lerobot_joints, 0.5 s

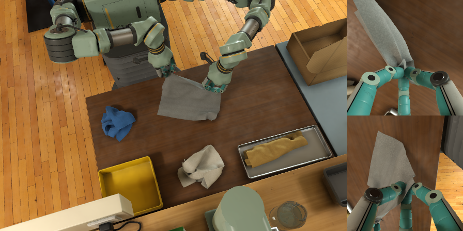R joints 119 3 -100 111 132 -80 -19, 360 91 973, 8 11 -99, -82 57 0, 0, tips 0 -7 148, 4 6 148, -6 6 148. L joints 105 52 -97 101 145 -105 52, 468 247 952, -10 -23 -97, -87 49 -3, 2, tips 0 7 145, 7 -7 145, -7 -7 146. Torso joints 281. Base. Camera 1003 17 1953, -42 5 -91, 27 96 -7
{"right_j1.pos": 119.4, "right_j2.pos": 2.8, "right_j3.pos": -100.5, "right_j4.pos": 110.8, "right_j5.pos": 131.8, "right_j6.pos": -79.8, "right_j7.pos": -18.9, "right_grip.pos": 0, "right_thumb_x.pos": 0.0, "right_thumb_y.pos": -7.5, "right_thumb_z.pos": 147.9, "right_index_x.pos": 4.0, "right_index_y.pos": 5.7, "right_index_z.pos": 148.2, "right_middle_x.pos": -6.2, "right_middle_y.pos": 5.6, "right_middle_z.pos": 148.0, "left_j1.pos": 104.8, "left_j2.pos": 52.2, "left_j3.pos": -97.0, "left_j4.pos": 101.1, "left_j5.pos": 145.4, "left_j6.pos": -104.9, "left_j7.pos": 52.0, "left_grip.pos": 1, "left_thumb_x.pos": 0.0, "left_thumb_y.pos": 7.1, "left_thumb_z.pos": 145.1, "left_index_x.pos": 6.6, "left_index_y.pos": -6.5, "left_index_z.pos": 145.4, "left_middle_x.pos": -7.3, "left_middle_y.pos": -6.8, "left_middle_z.pos": 146.0, "t1.pos": 280.5, "forward.pos": 0.0, "left.pos": 0.0, "turn_left.pos": 0.0}

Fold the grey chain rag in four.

{"right_j1.pos": 117.5, "right_j2.pos": -1.4, "right_j3.pos": -102.0, "right_j4.pos": 113.5, "right_j5.pos": 126.0, "right_j6.pos": -75.9, "right_j7.pos": -13.1, "right_grip.pos": 24, "right_thumb_x.pos": 0.0, "right_thumb_y.pos": 18.0, "right_thumb_z.pos": 131.7, "right_index_x.pos": -26.1, "right_index_y.pos": -14.8, "right_index_z.pos": 121.5, "right_middle_x.pos": 22.1, "right_middle_y.pos": -13.0, "right_middle_z.pos": 123.0, "left_j1.pos": 101.4, "left_j2.pos": 57.2, "left_j3.pos": -97.1, "left_j4.pos": 107.3, "left_j5.pos": 140.7, "left_j6.pos": -101.7, "left_j7.pos": 51.3, "left_grip.pos": 0, "left_thumb_x.pos": 0.0, "left_thumb_y.pos": -4.0, "left_thumb_z.pos": 138.6, "left_index_x.pos": 2.3, "left_index_y.pos": -1.5, "left_index_z.pos": 142.2, "left_middle_x.pos": -1.9, "left_middle_y.pos": -0.8, "left_middle_z.pos": 142.3, "t1.pos": 280.5, "forward.pos": 0.0, "left.pos": -0.1, "turn_left.pos": 0.0}
